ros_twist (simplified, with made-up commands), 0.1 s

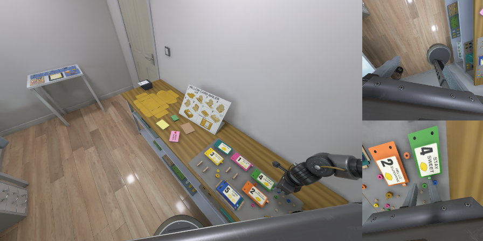R 259 -556 85, 0 0 -100, 55 -84 0, 27. L 348 467 570, 0 0 -100, 0 -100 0, 110. Base. Head -7 46. Camera 129 -11 819, 69 -9 -72, -12 -99 0

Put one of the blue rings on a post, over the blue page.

right_twist: {linear: {x: -0.021, y: -0.129, z: -0.088}, angular: {x: 0.00, y: 0.00, z: 0.00}}
right_gripper: {position: 0.027}
left_twist: {linear: {x: 0.000, y: 0.000, z: 0.000}, angular: {x: 0.00, y: 0.00, z: 0.00}}
left_gripper: {position: 0.110}
cmd_vel: {linear: {x: 0.000, y: 0.000}, angular: {z: 0.00}}
head: {pan: 0.00, tilt: 0.00}
